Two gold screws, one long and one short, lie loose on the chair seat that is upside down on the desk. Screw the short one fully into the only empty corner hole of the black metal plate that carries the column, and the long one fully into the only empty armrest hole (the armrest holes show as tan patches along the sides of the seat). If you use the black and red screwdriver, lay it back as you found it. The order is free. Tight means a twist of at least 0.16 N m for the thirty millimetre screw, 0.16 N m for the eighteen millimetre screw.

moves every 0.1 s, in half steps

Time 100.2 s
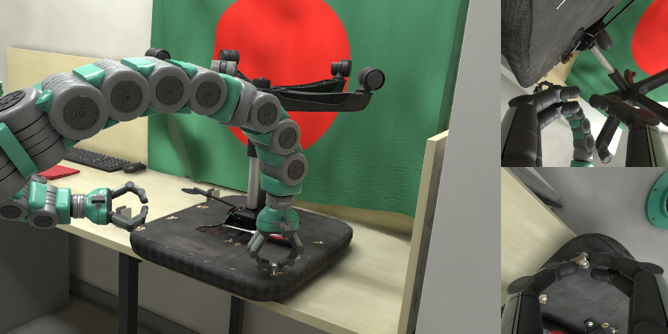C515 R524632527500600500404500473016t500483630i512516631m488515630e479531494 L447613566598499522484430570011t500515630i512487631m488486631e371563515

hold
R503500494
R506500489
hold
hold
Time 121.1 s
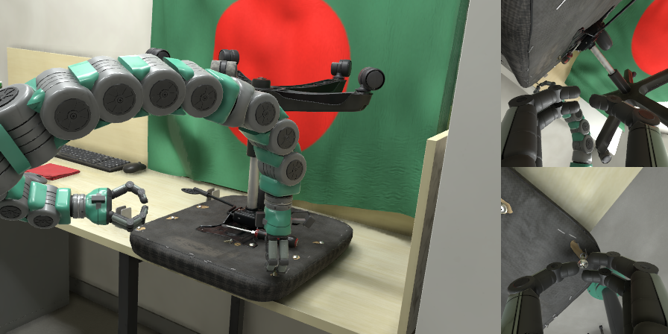C515 R524632525500600500525500403009t500484629i512515633m488505628e478531493 L447613566598499522484430570011t500515630i512487631m488486631e371563515

R503502494500378500500t500494500i500503498m500511502
R505502495500378500500t500497500m500508502
R505500497500378498500t500501501
R504500499500378498500t500504501m500502501
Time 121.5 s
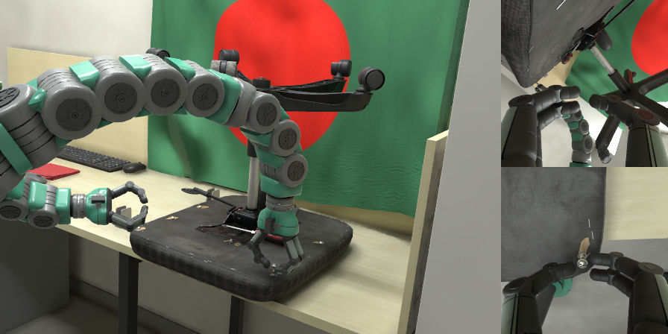C515 R524632524500600500585500447018t500480629i512516631m488514630e479531492 L447613566598499522484430570011t500515630i512487631m488486631e371563515

R506500499500378500500i500499500
R506502499500380500500t500502500
R506500501500380500500
R506500503500378500500
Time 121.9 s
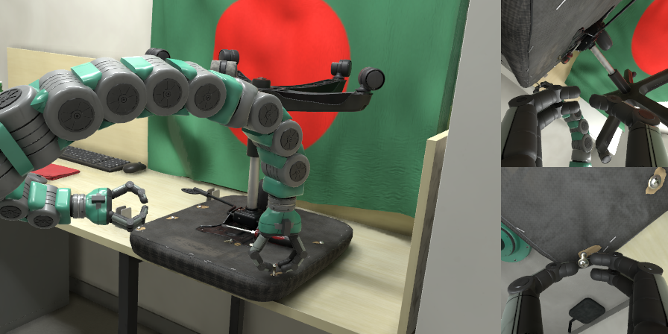C515 R526632524500600500592500539015t500483630i512515631m488515630e480532492 L447613566598499522484430570011t500515630i512487631m488486631e371563515

R505500505500378500500
R503500505500378500500
R503498505500378500500
R501498506500378500500
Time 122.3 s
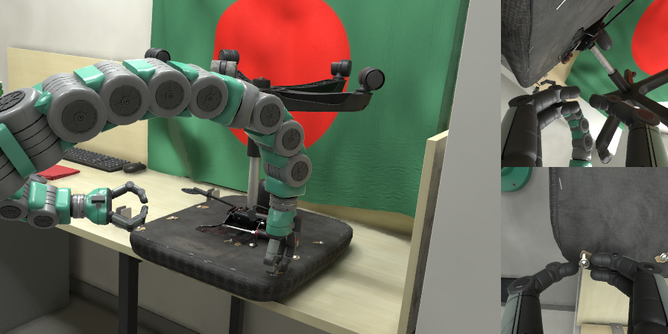C515 R526632525500600500530500595015t500483630i512515631m488515630e480532493 L447613566598499522484430570011t500515630i512487631m488486631e371563515

R501498506500378498500
R499500506500380498500
R497500506500378500500
R497500506500378500500
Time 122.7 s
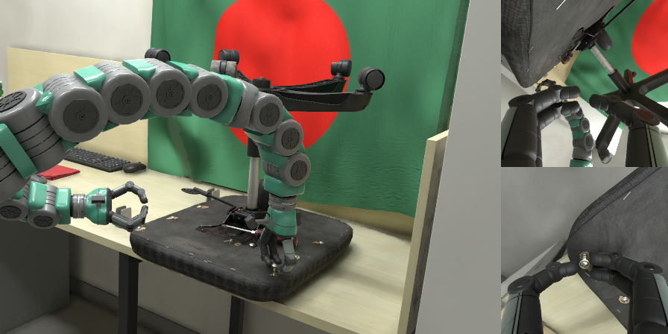C515 R526632526500600500448500585015t500483630i512515631m488515630e480532494 L447613566598499522484430570011t500515630i512487631m488486631e371563515

R495500505500378500500
R495500503500380500500
R496500501500380500500
R494498499500378500500
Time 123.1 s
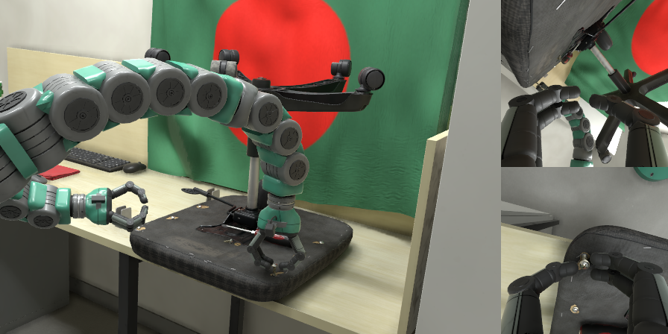C515 R525632527500600500401500517015t500483630i512515631m488515630e480532494 L447613566598499522484430570011t500515630i512487631m488486631e371563515

R494498499500386498500t500502500i500497500m500498501
R496500501500426498500t500505500i500495500m500496501
R498502502500480500500i500495500m500495500
R502502500500544502500t500501500i500495500m500495500
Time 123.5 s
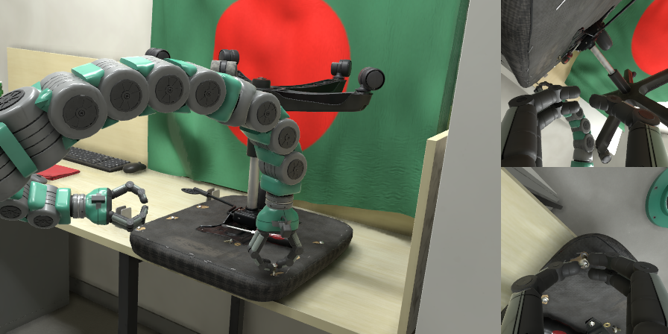C515 R524632527500600500403501476008t500486630i512512631m488512631e479531494 L447613566598499522484430570011t500515630i512487631m488486631e371563515

R504502499500592500500t500498500i500500499m500495500
R506500499500616500500m500495500
R506500501500620500500t500501499i500499499m500500499
R506500499500622500500t500506497i500494498m500497498
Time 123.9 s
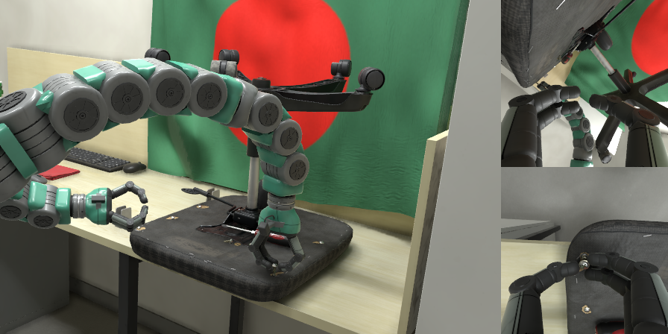C515 R525632527500600500417500555007t500486629i512511630m488507630e480532494 L447613566598499522484430570011t500515630i512487631m488486631e371563515

R507500497500622500500t500511494i500490496m500494496
R505498495500622500500t500512492i500489494m500492494
R503498494500620500500t500510494i500489494m500494496
R501496494500620500500t500510495i500486492m500496498
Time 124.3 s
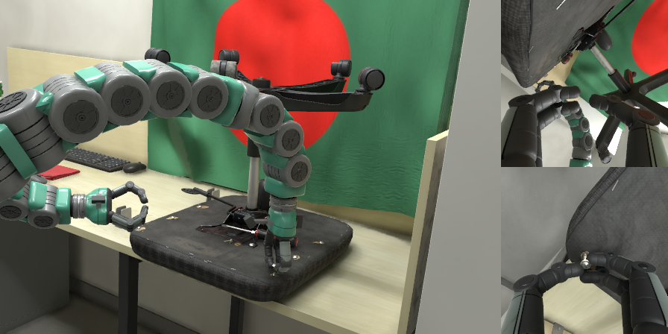C515 R527633526500600500487500599000t500491627i512510631m488501626e480533494 L447613566598499522484430570011t500515630i512487631m488486631e371563515

R501496496500622500500
R499494496500622500500t500509495i500487492m500496499 L500500500
R497494495502622500500t500509495i500487492
R494494497502622500500
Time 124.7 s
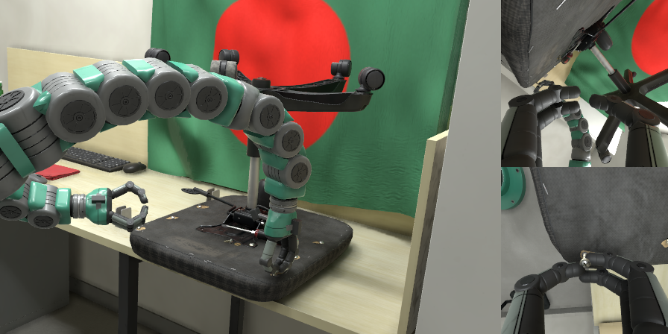C515 R526633524500600501567500574000t500492627i512509632m488500627e480533493 L447613566598499522484430570011t500515630i512487631m488486631e371563515

R496494499500622500500
R496496501500620500500
R496496501500622500500
R493494503500622500500
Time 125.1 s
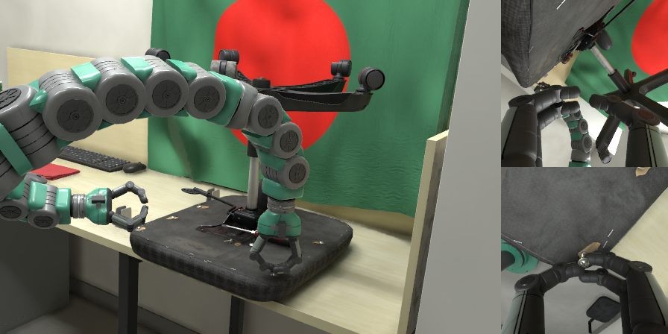C515 R525633523500600500600500498000t500492628i512508632m488500627e480532492 L447613566598499522484430570011t500515630i512487631m488486631e371563515

R495494503500622500500
R497494506500622500500
R497494507500622500500
R498494508500622500500
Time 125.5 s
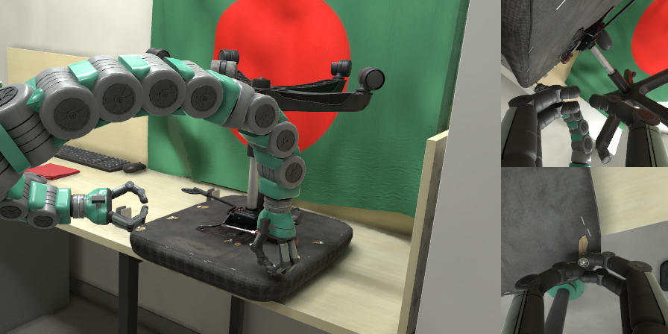C515 R523633524500600500564500423000t500492628i512508632m488500627e478532492 L447613566598499522484430570011t500515630i512487631m488486631e371563515

R501494506500614500500
R503494505500576500500
R506494501500532500500
hold
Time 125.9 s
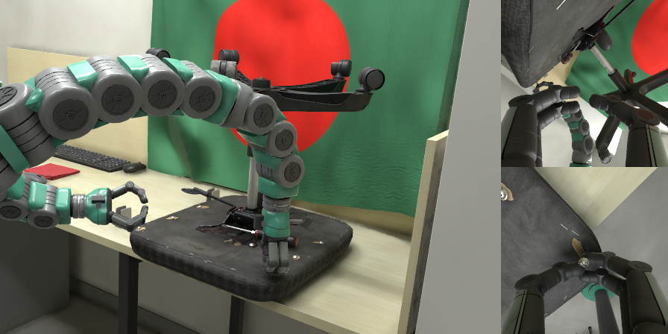C515 R523633525500600500525500403000t500492628i512508632m488500627e478532493 L447613566598499522484430570011t500515630i512487631m488486631e371563515

hold
R506494501500546500500
R506494503500594500500e504496503
R507496505500620500500
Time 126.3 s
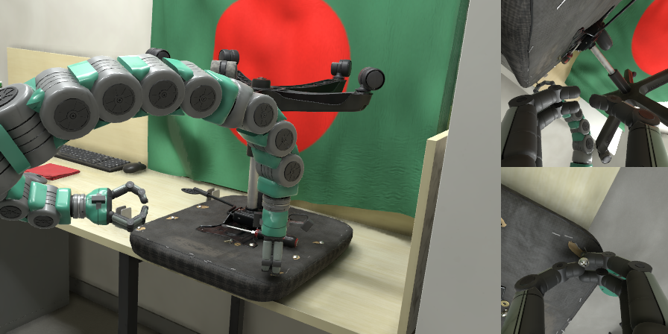C515 R523633526500600500484500401000t500492628i512508632m488500627e478532493 L447613566598499522484430570011t500515630i512487631m488486631e371563515

R507496503500614500500t500507495i500491494m500498498
R506494499500574500500t500503498i500497498m500499499
R505494497500522500500t500499500i500501500m500501500 L500500500
R503496493500458500500t500499500
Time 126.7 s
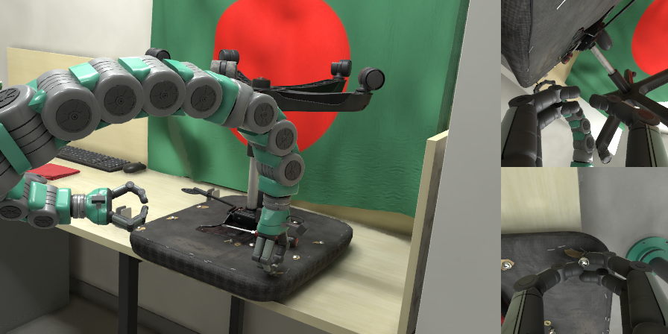C515 R523632527500600500448500415000t500489629i512510634m488500627e478532494 L447613566598499522484430570011t500515630i512487631m488486631e371563515

R504498491500408500500t500499499i500502499m500502500
R504498489500382500500t500499499i500502499m500503500
R504500491500378500500t500496500i500506498m500508501
R504500491500376500500t500493500i500506497m500512502 L500500500
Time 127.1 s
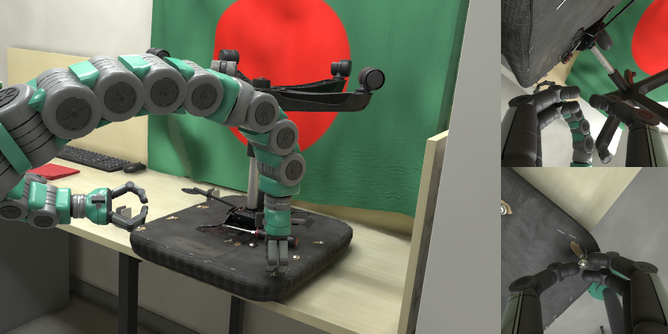C515 R524632525500600500524500403008t500485629i512514632m488505628e478531493 L447613566598499522484430570011t500515630i512487631m488486631e371563515

R503502493500376500500t500494500i500504498m500511502
R503502494500378500500i500501499m500507502
R503502496500380500500t500501500m500504502
R505502497500378500500t500503500
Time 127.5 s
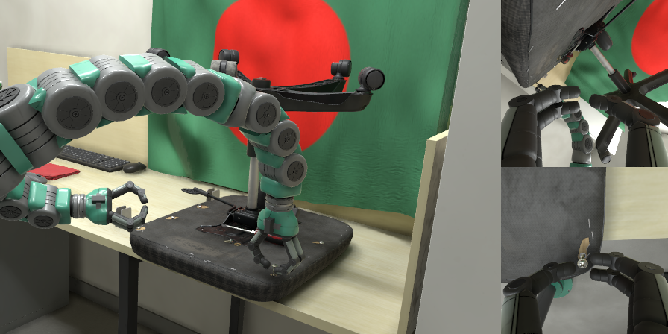C515 R524632524501600500584500446018t500480629i512516631m488514630e479531492 L447613566598499522484430570011t500515630i512487631m488486631e371563515

R506502499500378500500
R506500501500378500500
R506500501498378500500
R506500503498378500500
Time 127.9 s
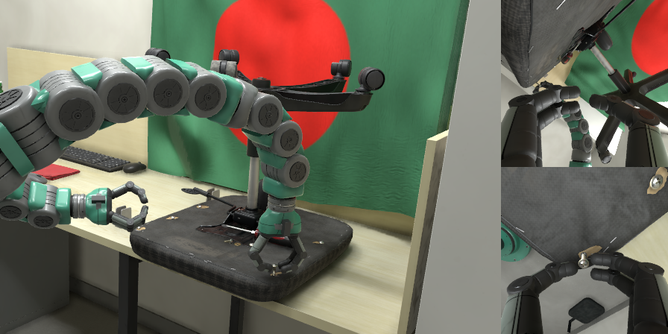C515 R526632524500600500592500540016t500483629i512516630m488515631e480532492 L447613566598499522484430570011t500515630i512487631m488486631e371563515

R505500505500378500500
R505498505500380500500
R503498505500380500500
R501498506500380500500
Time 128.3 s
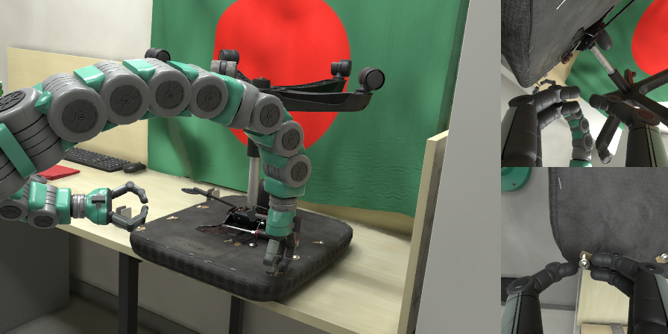C515 R526632525500600500541500591016t500483629i512516630m488515631e480532493 L447613566598499522484430570011t500515630i512487631m488486631e371563515

R501500506500378500500
R499500506500378500500
R497500506500378500500
R497498506500378500500
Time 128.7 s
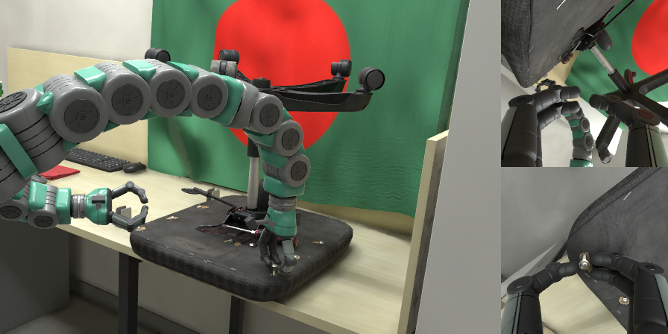C515 R526632526500600500457500590016t500483629i512516630m488515631e480533494 L447613566598499522484430570011t500515630i512487631m488486631e371563515

R497498504500378500500
R495500503500378500500
R494500501500378500500
R494500501500378500500
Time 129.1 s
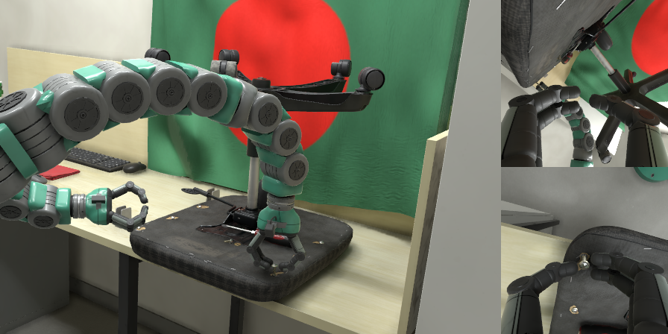C515 R525632527500600500404500527016t500483629i512516630m488515631e480532494 L447613566598499522484430570011t500515630i512487631m488486631e371563515

R494500501500386500500t500503500i500497500m500497500
R496500501500428500500t500505500i500495500m500495500
R500500500500480500500i500495500m500495500
R502500498500544500500t500499500i500495500m500495500
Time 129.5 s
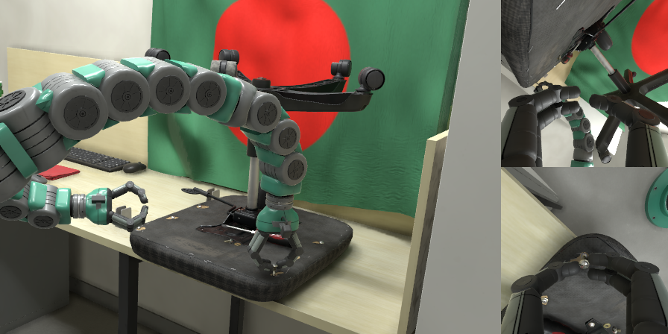C515 R525632527500600500402500478008t500486630i512512631m488511631e479532494 L447613566598499522484430570011t500515630i512487631m488486631e371563515

R504502499500592500500i500499500m500495500
R506500499500616500500i500501500m500495500
R506500499500622500500t500502499i500498499m500499499
R506500499500622500500t500507496i500494497m500497497
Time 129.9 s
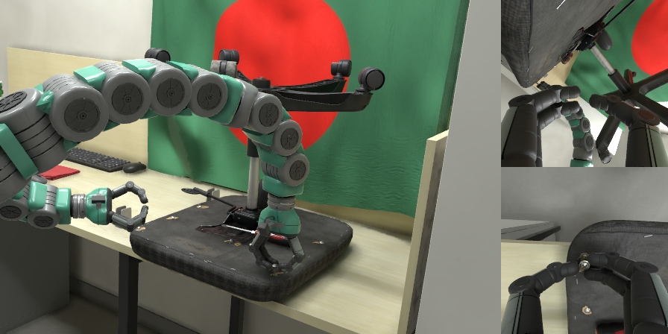C515 R526632527500600500417500555006t500486629i512511631m488506630e480532494 L447613566598499522484430570011t500515630i512487631m488486631e371563515

R505500497500622500500t500511494i500490495m500494495
R505500495500622500500t500511493i500489494m500493495
R503498496500620500500t500510495i500488494m500493497
R503496496500622500500
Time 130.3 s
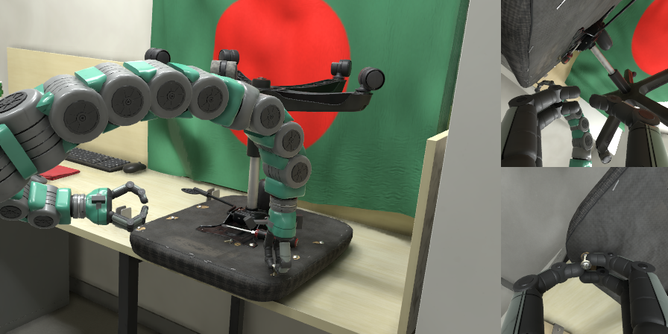C515 R526633526500600500487500599000t500491627i512510631m488500626e481533494 L447613566598499522484430570011t500515630i512487631m488486631e371563515

R501496496500622500500t500508497i500487492
R499496496500622500500t500509496i500486491m500496499
R499496496500622500500
R497496495500622500500
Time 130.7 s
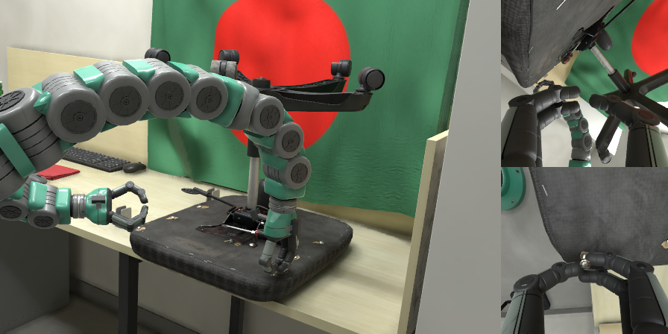C515 R526633524500600500567500574000t500491628i512509632m488499627e480533493 L447613566598499522484430570011t500515630i512487631m488486631e371563515

R496496497500622500500
R496496497500622500500t500510495i500486491m500496498
R496496499500622500500t500509495m500497498
R496496499500622500500t500511494m500496497
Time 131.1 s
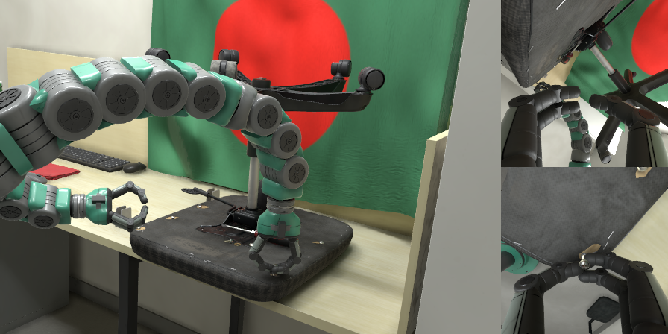C515 R525633524500600500600500498000t500490629i512508632m488499628e480532492 L447613566598499522484430570011t500515630i512487631m488486631e371563515

R496496501500622500500
R496494501500622502500
R495494503500622502500
R497494504500622502500
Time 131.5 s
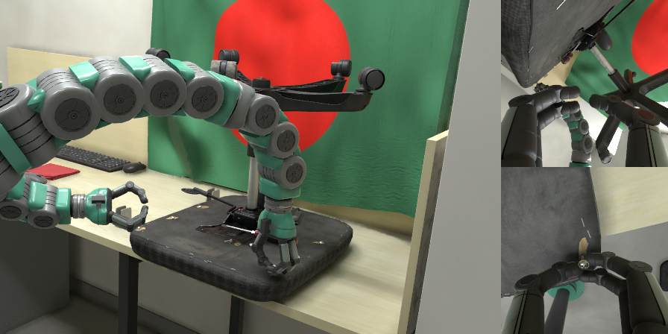C515 R524633525500600500564500423000t500491629i512508632m488499628e479532492 L447613566598499522484430570011t500515630i512487631m488486631e371563515

R497494504500622500500
R499496504500622500500
R501496504502622500500
R503494505502622500500e504496501
